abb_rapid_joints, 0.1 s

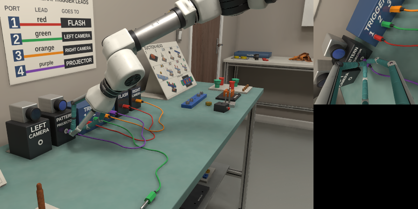R joints 89 1 -118 65 -129 40 76, 740 148 50, 67 21 -71, -68 -21 -71, 2, tips 0 -1 194, 10 3 198, -10 3 198. Torso joints 439. Base. Camera -27 539 371, 68 -67 -28, -70 -71 0
MoveAbsJ [88.8,1.2,-117.9,64.7,-128.7,39.9,76.5], vmax, fine, tool0;
g_MoveTo 1.8;
Set_thumb [0.0,-1.4,194.1];
Set_index [9.8,3.2,197.8];
Set_middle [-9.8,2.9,198.1];
Set_torso [438.5];
Set_base [0.0,0.0,0.0];

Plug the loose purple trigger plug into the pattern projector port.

MoveAbsJ [87.2,2.0,-117.8,69.7,-143.3,42.6,88.8], vmax, fine, tool0;
g_MoveTo 18.4;
Set_thumb [0.0,-17.2,199.2];
Set_index [14.3,8.7,199.3];
Set_middle [-14.3,8.4,199.6];
Set_base [0.2,0.1,0.0];
